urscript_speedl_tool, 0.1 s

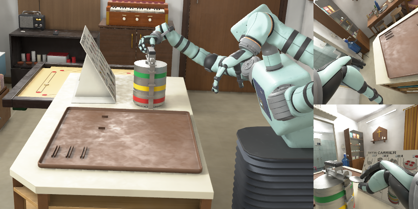R -22 441 2020, 6 56 -83, -92 -29 -27, 8, tips 13 29 104, 20 50 105, 5 50 105. L 227 372 1266, 0 100 0, 86 0 52, 81, tips 13 10 103, 18 -89 104, 3 -90 105. Base. Camera 640, 2 33 95, 100 -5 0

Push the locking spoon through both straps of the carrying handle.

speedl(in_tool([0.008, 0.000, 0.004, 0.00, 0.00, 0.00]), a=5) # right
rq_move(231) # right
set_thumb([0.000, 0.000, 0.000]) # right
set_index([0.000, 0.000, 0.000]) # right
set_middle([0.000, 0.000, 0.000]) # right
speedl(in_tool([0.000, 0.000, 0.000, 0.00, 0.00, 0.00]), a=5) # left
rq_move(0) # left
set_thumb([0.000, 0.000, 0.000]) # left
set_index([0.000, 0.000, 0.000]) # left
set_middle([0.000, 0.000, 0.000]) # left
set_base([0.000, 0.000, 0.00])
